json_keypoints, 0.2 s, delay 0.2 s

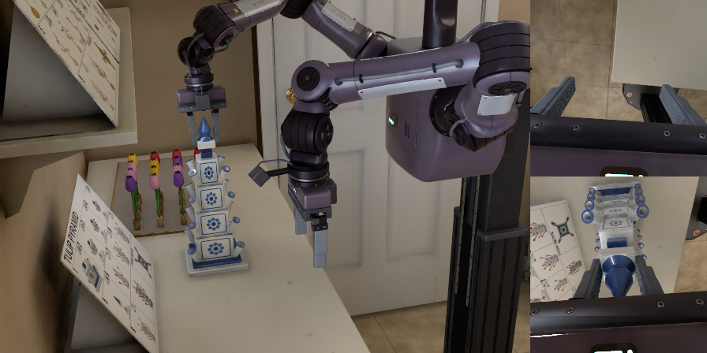R 563 -156 336, -1 10 -100, -100 1 1, 41. L 445 336 297, 0 0 -100, 0 -100 0, 110. Base. Camera 703 1285 852, -18 -90 -40, -98 21 -5
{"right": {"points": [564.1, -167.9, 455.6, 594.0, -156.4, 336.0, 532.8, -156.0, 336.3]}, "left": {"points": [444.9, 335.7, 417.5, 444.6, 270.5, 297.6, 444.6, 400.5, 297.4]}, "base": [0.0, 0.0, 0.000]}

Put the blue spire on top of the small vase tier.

{"right": {"points": [565.7, -175.8, 439.7, 590.7, -164.3, 320.1, 539.3, -164.0, 320.4]}, "left": {"points": [444.8, 335.3, 417.6, 444.6, 270.2, 297.6, 444.6, 400.2, 297.5]}}
